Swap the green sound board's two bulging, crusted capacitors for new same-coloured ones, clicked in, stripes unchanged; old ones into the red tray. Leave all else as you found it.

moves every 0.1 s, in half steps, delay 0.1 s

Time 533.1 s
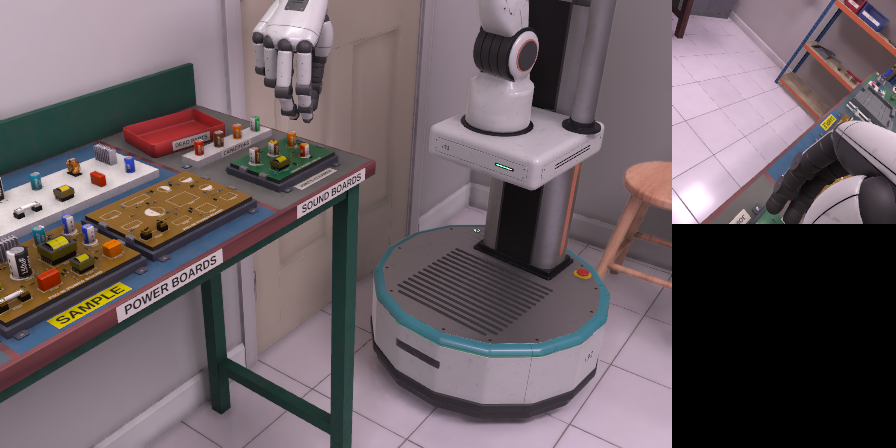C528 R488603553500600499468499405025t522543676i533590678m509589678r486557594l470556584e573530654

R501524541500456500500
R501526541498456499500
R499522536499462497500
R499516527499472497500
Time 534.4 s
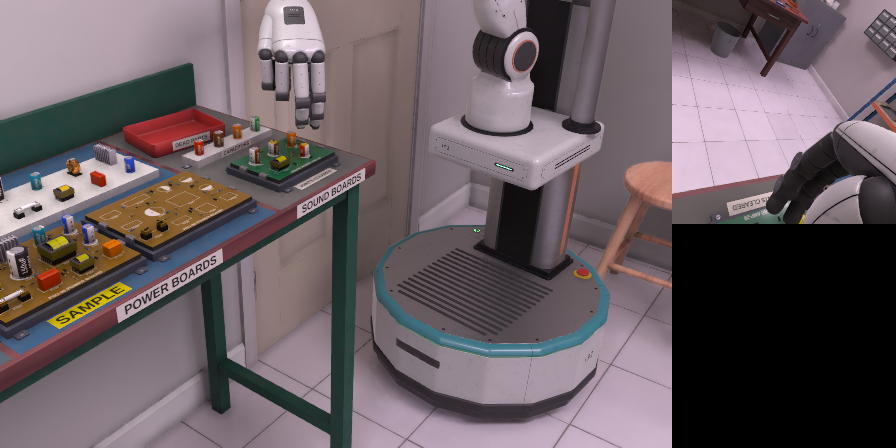C528 R488610565500600497512497401025t522543676i533590678m509589678r486557594l470556584e565533654

hold
hold
R500500500
R499506497
R498514495
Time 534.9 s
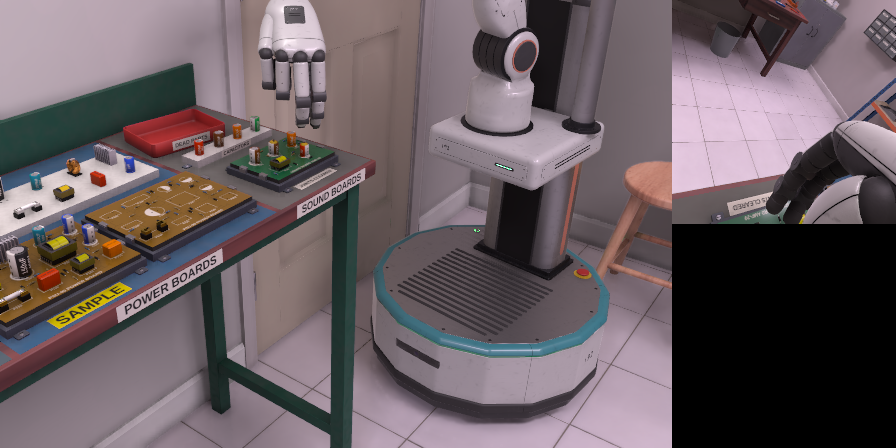C528 R488610565500600497512497401025t522543676i533590678m509589678r486557594l470556584e565533654

R497522489
R497528485
R498528487
R499524493
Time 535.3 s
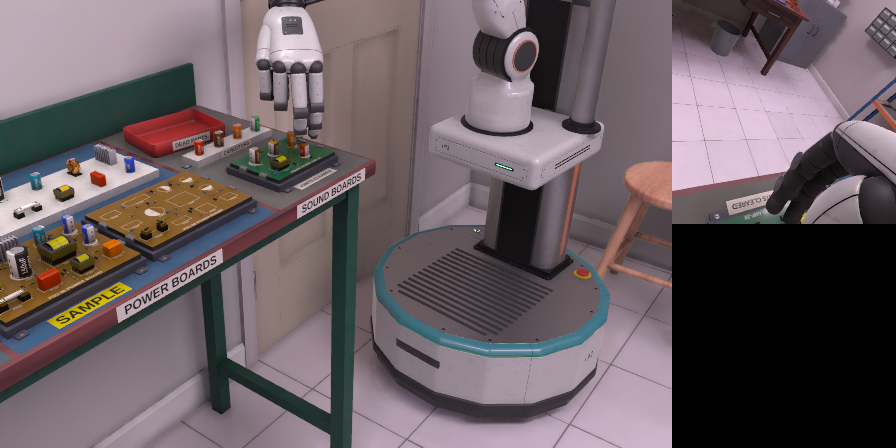C528 R487615562501600498512498401025t522543676i533590678m509589678r486557594l470556584e563535652

R501520498
R502518501
R499516502
R499512502
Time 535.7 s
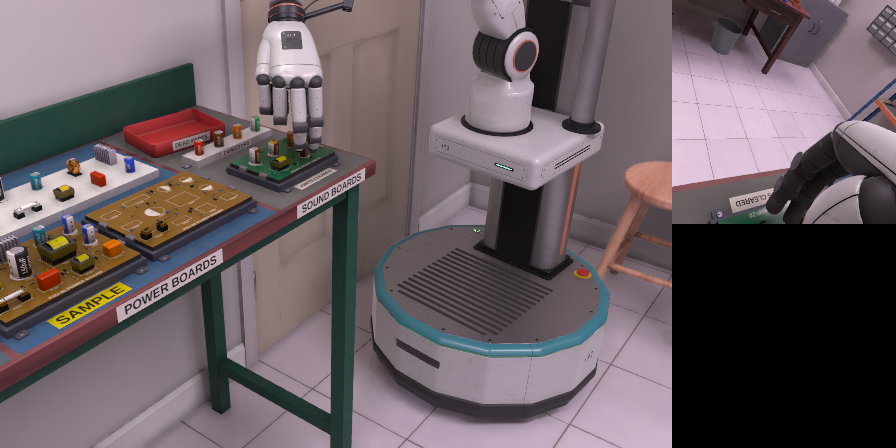C528 R487621561501600498512497401025t522543676i533590678m509589678r486557594l470556584e562536651

R502506501
hold
hold
Rt500501500i500496499m500498500
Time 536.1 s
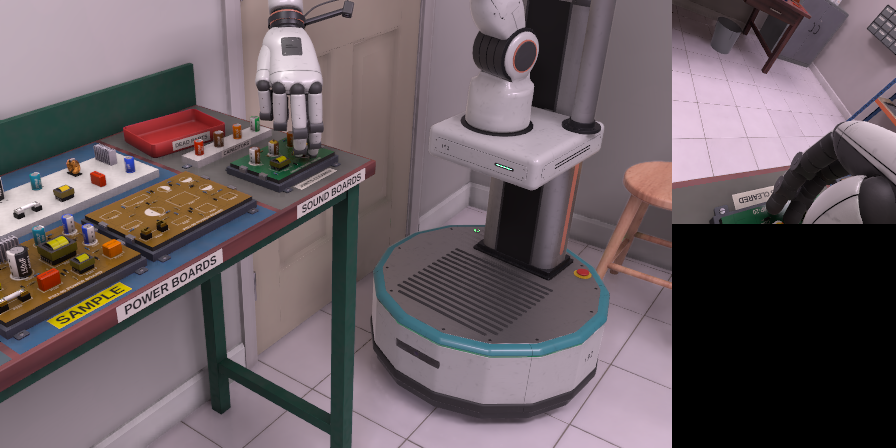C528 R487622561500600497512497401025t522543676i533590678m509589678r486557594l470556584e561536651

Rt500504500i500494499m500495500
Ri500494500
Rm500495500
Rt500503500i500496500m500495500
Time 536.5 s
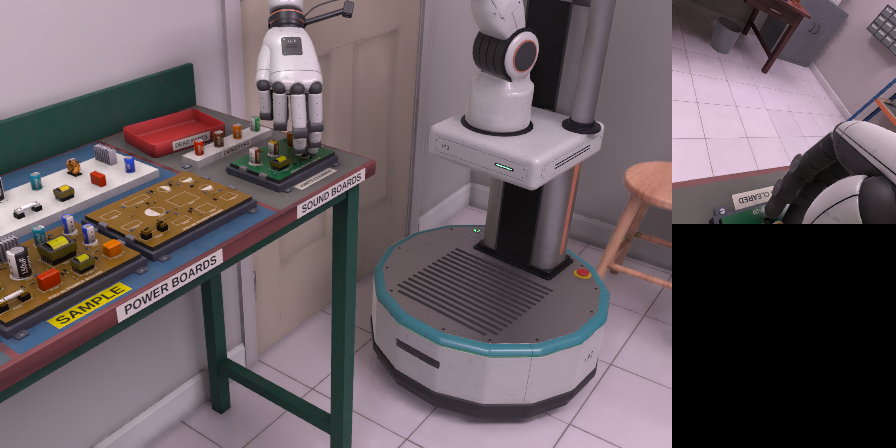C528 R487622561500600497512497401016t522547676i533584678m509584678r486557594l470556584e562536651

Ri500495500m500495500
Rt500503500i500495500m500495500
Rt499503500i500495500m500495500
Rt499499501i500494500m501500500
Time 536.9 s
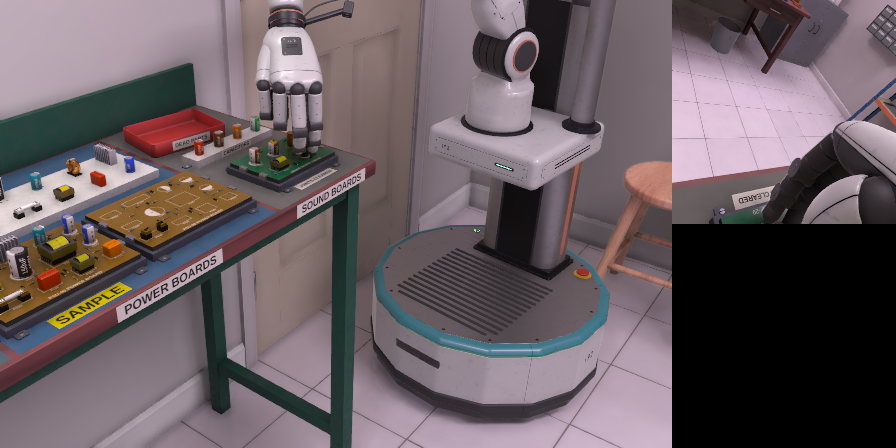C528 R487622561500600497512497401009t522549676i533579678m509579678r486557594l470556584e562536651

Rt500503499i500498499m500498499
Rt501512496i499495497m500494497r500500497l501500497
Rt502517495i498495497m499492496r500500496l501501496
Rt502515495r500500496
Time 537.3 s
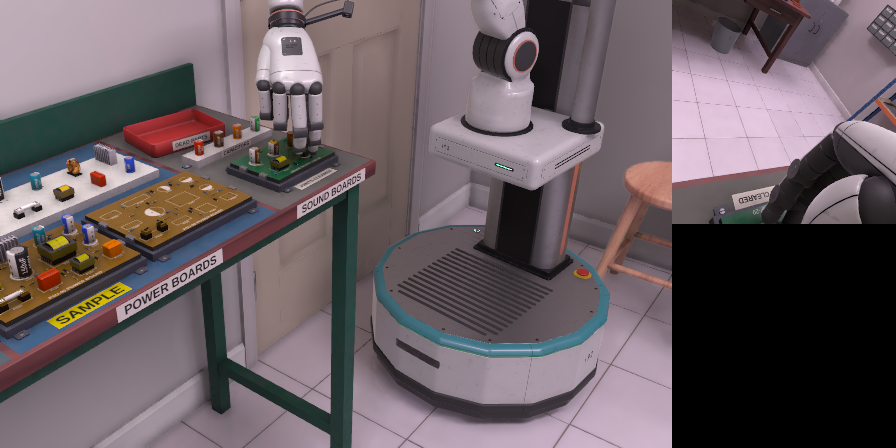C528 R487622561500600497512497401006t522550676i534577678m509578678r486557592l470556583e562536651

R501492503i499494498m499492496r500500496l501501496
R501486503i499493498r500500496
R500480500t501514495i498492497m500492496r500500496l500501497
R502476501t501516495i497490497m500491496r500501496l500501497
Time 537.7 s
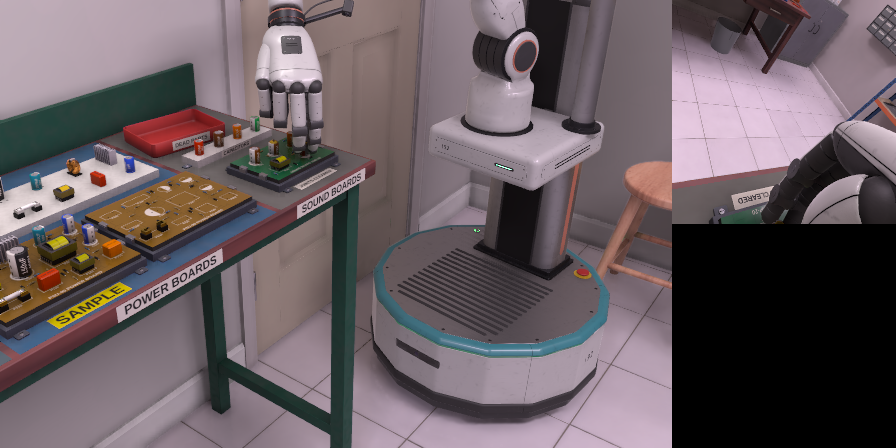C528 R487620561500600497512497401004t522552675i534577678m508578677r486557586l470557578e562535651

R501474503t501513496i498492497m500493497r499501496l500501497
R499470502r499501496l500501497
R500470500r499501497l500501497
R502480501r500502498
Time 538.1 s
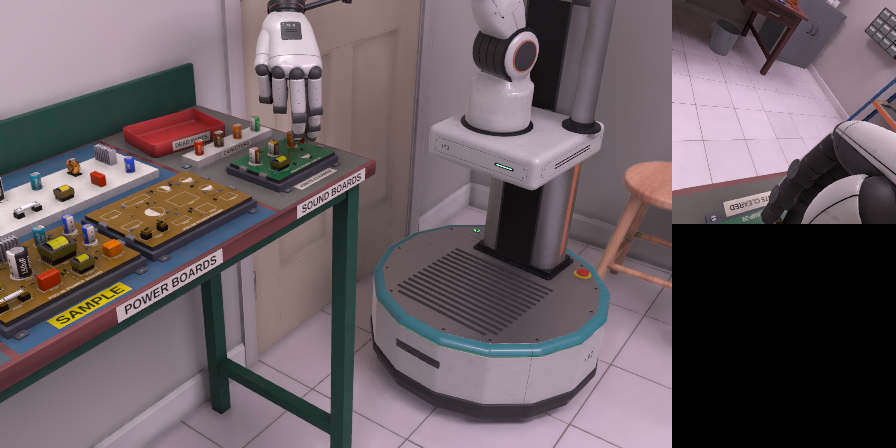C528 R487615561500600497512497401004t522552676i534577678m509578677r486558582l469559574e562535652

R502488501
Rr500502499
hold
hold
R493496505t500510497i498494498m500495498r499501499
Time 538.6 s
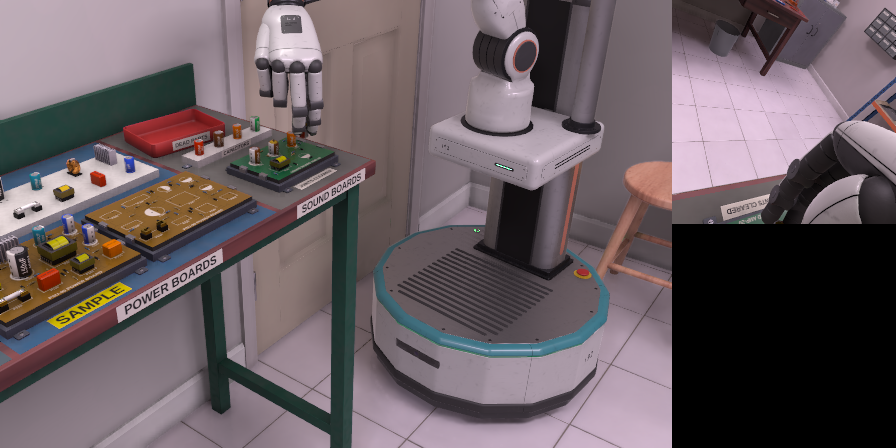C528 R487613561500600497512497401004t522552676i534577678m509578677r486560580l469559573e563535652

R483492511499500502500t500508498i498495498
R465492522496502507500t500506498i499496498m500496498
R451494533491504513500t500506499i499496499m500497499r500501499
R435498542487506520500t500505499
